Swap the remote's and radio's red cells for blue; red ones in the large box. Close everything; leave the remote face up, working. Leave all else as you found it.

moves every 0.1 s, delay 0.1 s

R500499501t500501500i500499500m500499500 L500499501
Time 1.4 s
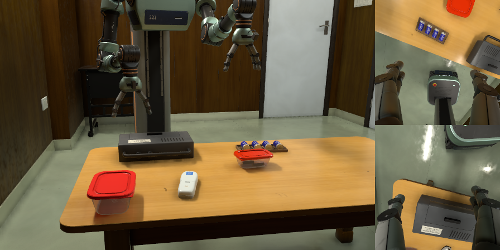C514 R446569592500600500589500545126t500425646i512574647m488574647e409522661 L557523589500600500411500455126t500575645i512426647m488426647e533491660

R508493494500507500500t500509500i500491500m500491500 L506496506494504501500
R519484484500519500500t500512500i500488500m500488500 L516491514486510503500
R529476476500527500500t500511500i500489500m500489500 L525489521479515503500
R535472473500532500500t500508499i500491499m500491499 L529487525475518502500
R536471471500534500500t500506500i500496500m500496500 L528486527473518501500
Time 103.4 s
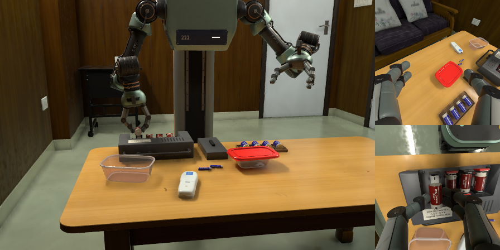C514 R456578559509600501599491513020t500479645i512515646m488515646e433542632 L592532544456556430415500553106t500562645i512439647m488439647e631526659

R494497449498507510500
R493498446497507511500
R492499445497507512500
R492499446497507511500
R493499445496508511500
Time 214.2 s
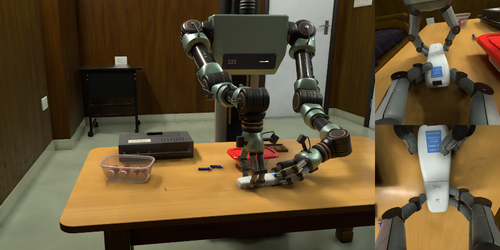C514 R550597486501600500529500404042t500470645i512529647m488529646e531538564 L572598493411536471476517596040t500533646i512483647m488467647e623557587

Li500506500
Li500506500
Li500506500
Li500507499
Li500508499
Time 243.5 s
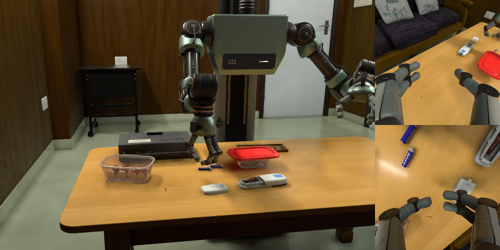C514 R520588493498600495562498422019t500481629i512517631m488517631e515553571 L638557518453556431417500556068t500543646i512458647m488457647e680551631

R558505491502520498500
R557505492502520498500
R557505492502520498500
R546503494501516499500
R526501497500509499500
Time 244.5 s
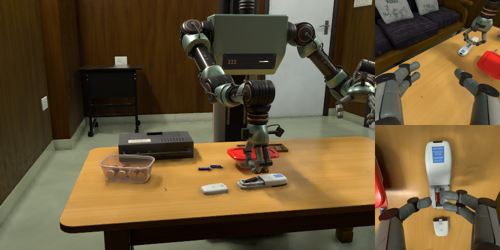C514 R553592488500600500527500404019t500481629i512517631m488517631e533541565 L638557518453556431417500556068t500543646i512458647m488457647e680551631

R499508501
R498511500
R498510500
R499506500
hold
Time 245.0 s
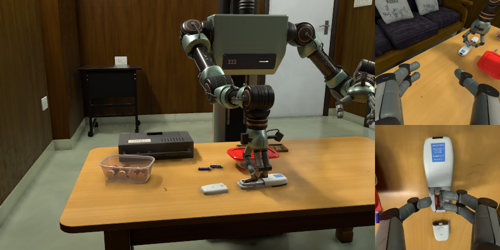C514 R553596488500600500527500404019t500481629i512517631m488517631e533541565 L638557518453556431417500556068t500543646i512458647m488457647e680551631

hold
hold
R499500501
R499502501
R499504500
R500505500
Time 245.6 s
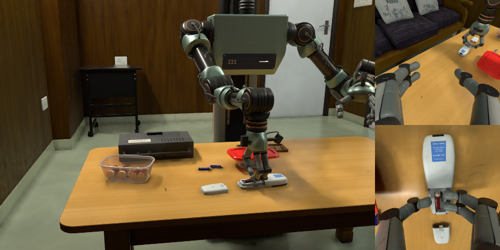C514 R553598488500600500527500404019t500481629i512517631m488517631e532542565 L638557518453556431417500556068t500543646i512458647m488457647e680551631

R500504500
R500505501
R499503501
R499499501
hold
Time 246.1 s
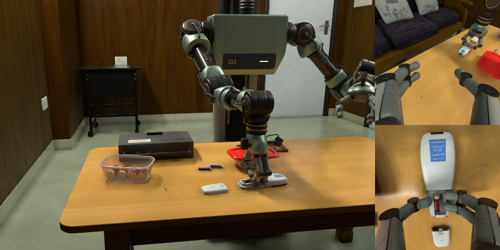C514 R553599487500600499527500404019t500481629i512517630m488517630e532541565 L638557518453556431417500556068t500543646i512458647m488457647e680551631

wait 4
Rt500503500i500496500m500496500
Rt500504500i500495500m500495500
Rt500504500i500500501
Rt500504500i500502500m500495500
R500500501t500503500m500495500
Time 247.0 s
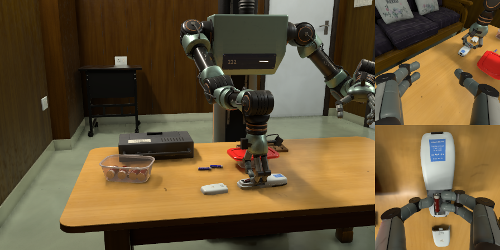C514 R553599488500600500527500404012t500485629i512514630m488513630e532541565 L638557518453556431417500556068t500543646i512458647m488457647e680551631

Rt500503500m500495500
Rt500504500m500495500
R499501501t500499500m500499500
Rt500500499i500498499m500498498
Rt500501498m500497497
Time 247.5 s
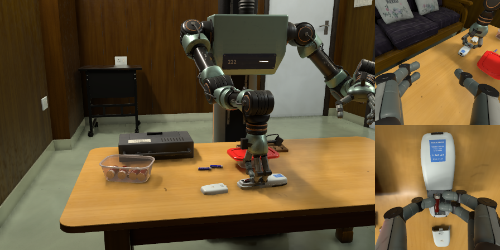C514 R553599488500600500527500404008t500488629i512516630m488509631e532542565 L638557518453556431417500556068t500543646i512458647m488457647e680551631

R499500501
hold
Rt500502500i500499501m500497499
Ri500499500
hold
R499499501
R499496500
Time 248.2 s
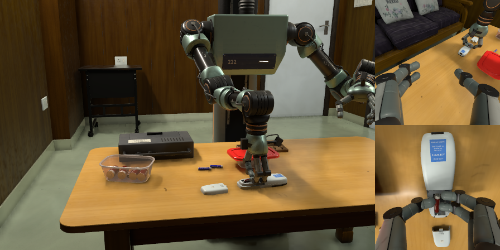C514 R553599488500600500527500404007t500488629i512514629m488509631e532542565 L638557518453556431417500556068t500543646i512458647m488457647e680551631

R500492500
R500486500i500499500m500496498
R500484501
R499488500
hold
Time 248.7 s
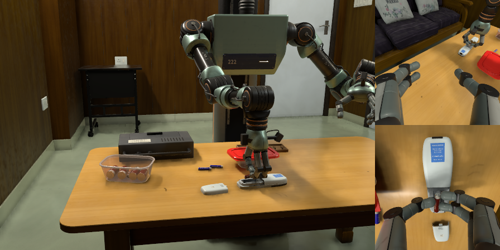C514 R553594488500600500527500404006t500488629i512513629m488509631e533541565 L638557518453556431417500556068t500543646i512458647m488457647e680551631

Rt500502499i500499500
R499499501
hold
R496498501500499500500
R479495502497493500500
R459491502494487501500
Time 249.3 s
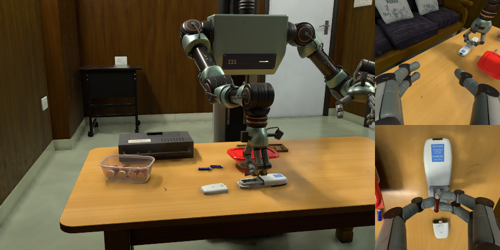C514 R552593488500600499528499404006t500488629i512513630m488509631e531543566 L638557518453556431417500556068t500543646i512458647m488457647e680551631

R448489503493483501500
R446488503493482502500
R445489503493482502500
R447489503493483502500
R446489503493483503500
